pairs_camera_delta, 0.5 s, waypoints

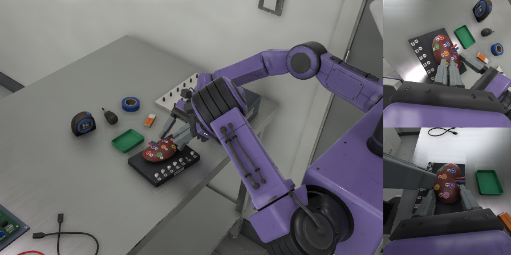R -61 40 1392, -55 82 -16, -82 -49 30, 59. L -37 33 1339, -69 49 54, -8 -79 61, 9. Camera 981, 8 -76 -64

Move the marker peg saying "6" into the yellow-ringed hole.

R: position x=+0 y=+2 z=+1 rotation rx=+0.1 ry=+0.4 rz=-0.2 grip=-10 | L: position x=-4 y=+5 z=+6 rotation rx=+0.0 ry=+0.1 rz=+0.0 grip=-9
